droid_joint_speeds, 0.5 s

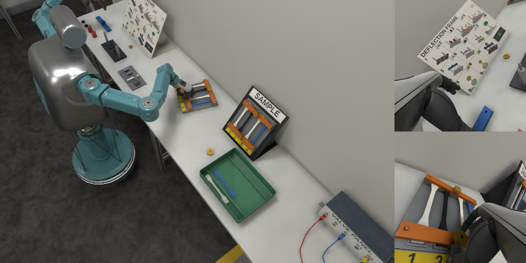R joints 100 62 -93 111 50 -90 98, 546 -372 30, -1 0 -100, 67 -74 -1, 16, tips 17 25 107, 18 66 107, 6 45 62. L joints -7 78 52 103 94 -88 -13, 428 503 171, 0 0 -100, -94 33 0, 96, tips 15 12 123, 21 -106 124, 4 -106 125. Torso joints 212. Base. Camera -34 -1287 1281, 32 45 -83, 81 -59 0

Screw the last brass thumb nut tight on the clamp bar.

[-0.01, 0.40, 0.00, -0.19, 0.78, 1.24, -2.35, 0.81, -0.001, -0.002, -0.002, -0.002, 0.005, 0.001, 0.000, -0.004, 0.014, 0.00, 0.00, 0.00, 0.00, 0.00, 0.00, 0.00, 0.00, 0.000, 0.000, 0.000, 0.000, 0.000, 0.000, 0.000, 0.000, 0.000, 0.001, 0.000, 0.000, 0.000]
